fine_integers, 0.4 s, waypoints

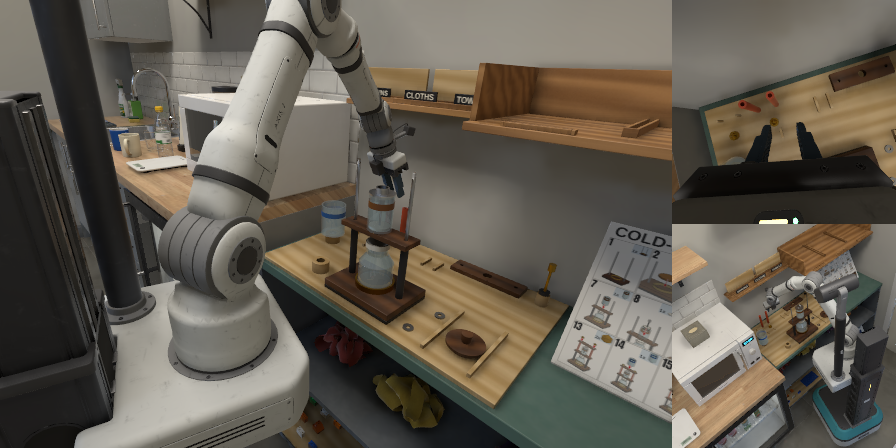R 600 304 212, 40 3 -92, 6 -100 0, 35. Base. Camera -2 -472 520, 43 81 -40, 89 -46 4
60035,30435,21154,-30599,-977,-6446,3487,0,0,0

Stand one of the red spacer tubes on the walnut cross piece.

64789,33524,15867,-30353,56,-8074,3487,0,2,5
